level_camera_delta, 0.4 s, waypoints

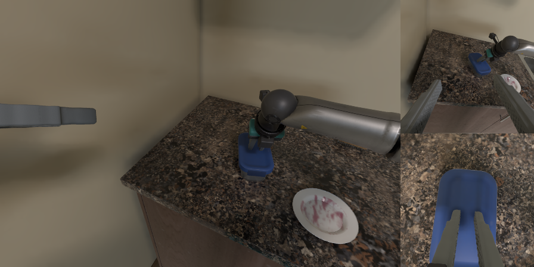R 170 406 462, 5 88 47, 99 1 -13, 21. L -166 136 207, 56 46 69, 83 -35 -44, 80. Camera 1395, 0 61 79, 100 0 0

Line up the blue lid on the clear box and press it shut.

R499468495499500500538 L500500500
